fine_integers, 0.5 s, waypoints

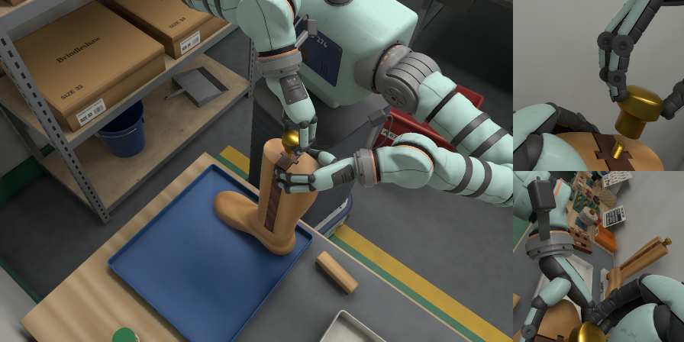R 406 231 422, -1 0 -100, 26 96 0, 27, tips 13 19 105, 17 59 106, 3 60 105. L 406 236 348, 16 -90 -40, -98 -17 0, 50, tips 13 -8 105, 18 -70 105, 4 -71 105. Camera 739 477 934, -39 -38 -84, -75 65 6
40644,23125,42159,-4160,-31079,-65,2734,1266,1924,10466,1747,5869,10563,319,5966,10525,40617,23551,34829,16634,-13922,10805,4964,1314,-810,10454,1822,-7001,10536,380,-7067,10508

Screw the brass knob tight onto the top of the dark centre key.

40410,23192,40421,-4159,-31082,-63,1323,1353,2552,10354,1767,5464,10434,419,5866,10425,40611,23536,34793,16640,-13910,10786,3512,1666,-4715,9346,1778,-4500,10024,326,-5558,10198
